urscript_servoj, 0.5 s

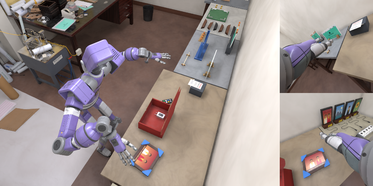R joints 60 67 -10 126 59 -96 98, 487 -310 248, 31 46 -83, 63 -76 -18, 39, tips 69 87 87, 33 137 104, 6 147 110, -22 139 104. L joints -10 44 53 130 27 -73 35, 346 554 144, 21 27 -94, -73 -60 -34, 49, tips 69 -88 87, 34 -146 93, 6 -157 97, -23 -148 93. Torso joints 439. Base. Camera 728 -686 1269, -27 58 -77, 90 43 1
servoj([1.0432, 1.1726, -0.1694, 2.2028, 1.0346, -1.6674, 1.7173]) # right
rq_move(150) # right
set_thumb([0.069, 0.087, 0.087]) # right
set_index([0.033, 0.137, 0.104]) # right
set_middle([0.006, 0.147, 0.110]) # right
set_ring([-0.022, 0.139, 0.104]) # right
servoj([-0.1766, 0.7648, 0.9192, 2.2695, 0.4675, -1.2792, 0.6125]) # left
rq_move(126) # left
set_thumb([0.069, -0.088, 0.087]) # left
set_index([0.034, -0.146, 0.093]) # left
set_middle([0.006, -0.157, 0.097]) # left
set_ring([-0.023, -0.148, 0.093]) # left
set_torso([0.439])
set_base([0.000, 0.000, 0.0000])

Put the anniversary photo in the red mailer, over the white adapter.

servoj([1.0838, 0.8718, -0.3019, 1.8363, 0.9989, -1.6959, 1.9743]) # right
set_thumb([0.069, 0.087, 0.086]) # right
set_index([0.033, 0.140, 0.100]) # right
set_middle([0.006, 0.150, 0.105]) # right
set_ring([-0.022, 0.138, 0.104]) # right
rq_move(125) # left
